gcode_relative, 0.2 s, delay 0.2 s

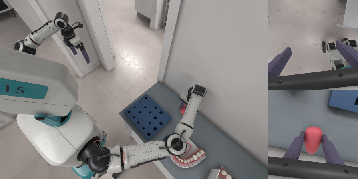R 585 -410 917, 0 0 -100, 12 99 0, 49. L 400 330 1145, 0 0 -100, 0 -100 0, 128. Base. Camera 131 -388 1786, 37 35 -86, 62 -78 -5

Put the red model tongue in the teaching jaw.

T1 G91 G1 X-10.3 Y-7.6 Z12.8 A-0.4 B0.3 C-12.8 S43.9
